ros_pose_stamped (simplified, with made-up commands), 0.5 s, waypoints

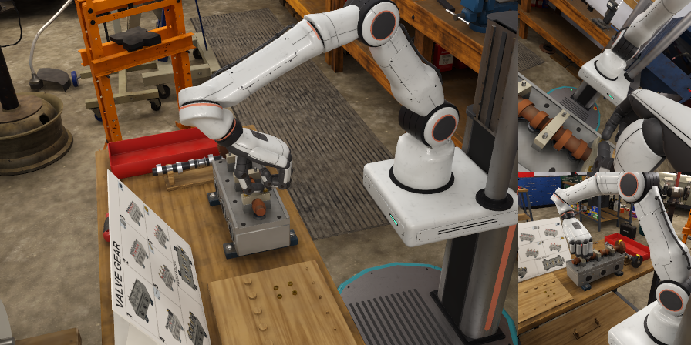R 515 93 153, 1 2 -100, -100 -4 -1, 0, tips 25 54 155, 26 78 156, 9 62 103, -14 57 92, -30 56 82. Base. Camera 759 1172 958, -17 -81 -56, -97 24 -5
pose: {position: {x: 0.5147, y: 0.0928, z: 0.1528}, orientation: {x: -0.721, y: 0.693, z: 0.002, w: 0.009}}
gripper: {position: 0.0000}
thumb: {thumb_x: 0.0247, thumb_y: 0.0536, thumb_z: 0.1547}
index: {index_x: 0.0264, index_y: 0.0785, index_z: 0.1564}
middle: {middle_x: 0.0088, middle_y: 0.0619, middle_z: 0.1029}
ring: {ring_x: -0.0141, ring_y: 0.0571, ring_z: 0.0917}
little: {little_x: -0.0301, little_y: 0.0556, little_z: 0.0825}
base: {forward: 0.0000, left: 0.0000, turn_left: 0.000}

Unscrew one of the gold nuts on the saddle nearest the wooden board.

pose: {position: {x: 0.5122, y: 0.0913, z: 0.1522}, orientation: {x: -0.974, y: 0.227, z: 0.003, w: 0.001}}
thumb: {thumb_x: 0.0250, thumb_y: 0.0592, thumb_z: 0.1523}
index: {index_x: 0.0270, index_y: 0.0740, index_z: 0.1539}
middle: {middle_x: 0.0088, middle_y: 0.0619, middle_z: 0.0966}
ring: {ring_x: -0.0140, ring_y: 0.0582, ring_z: 0.0867}
little: {little_x: -0.0298, little_y: 0.0570, little_z: 0.0780}
